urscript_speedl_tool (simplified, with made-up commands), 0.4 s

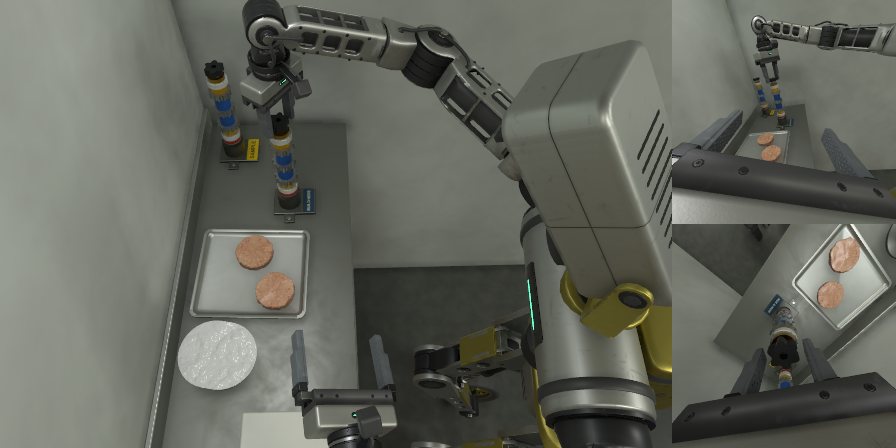R -111 667 668, 0 100 0, -58 0 -81, 52. L 1 665 237, -14 7 99, 90 42 10, 110. Base. Camera 930, 0 84 55, 100 0 0

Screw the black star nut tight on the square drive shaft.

right: speedl(in_tool([0.000, 0.000, 0.000, 0.00, 0.00, -0.02]), a=5)
right: rq_move(228)
left: speedl(in_tool([0.000, 0.000, 0.000, 0.00, 0.00, 0.00]), a=5)
left: rq_move(0)
set_base([0.000, 0.000, 0.000])
